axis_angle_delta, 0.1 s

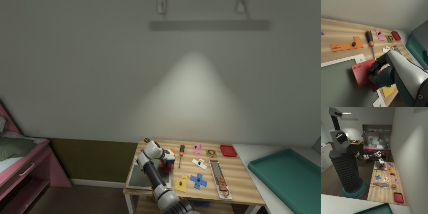R 513 -360 75, 0 1 -100, 5 -100 -1, 8, tips 15 34 125, 24 56 126, 6 58 126, -10 42 60, -22 40 54. Base. Head -31 29. Camera 70 -50 777, 75 -45 -48, -52 -86 0

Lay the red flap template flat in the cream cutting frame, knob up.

position: 2.5 4.5 -0.8; rotation: -0.33 -0.55 -0.77 0.7; gripper: 0.0; thumb: 0.0 0.5 -0.1; index: -0.1 -0.3 -0.1; middle: 0.0 -0.3 -0.1; ring: 0.0 0.0 0.0; little: 0.0 0.0 0.0
base: 0.0 0.0 0.0
